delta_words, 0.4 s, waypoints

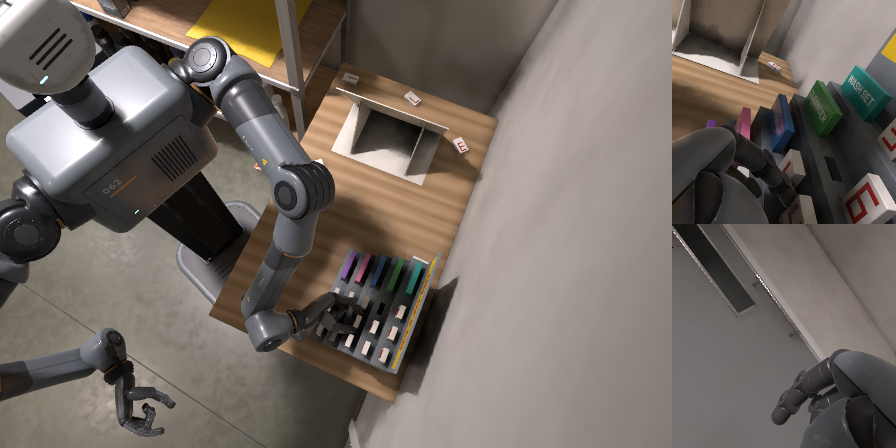R -395 1030 -130, 93 21 -29, -26 -14 -95, 23, tips 16 19 123, 26 74 125, 6 44 75, -13 40 67. L 42 1024 87, 80 50 -33, -29 -17 -94, 14, tips 15 -26 123, 25 -67 124, 6 -45 63, -14 -43 57. Base. Camera 1145, 0 95 31, 100 0 0

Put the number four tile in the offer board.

R right 0 open 1t500500500i500500500m500500500r500500500 L left 4 up 7 away 1 tipaway 0 open 4t499503500i500497500m500500500r500500500 B500500500
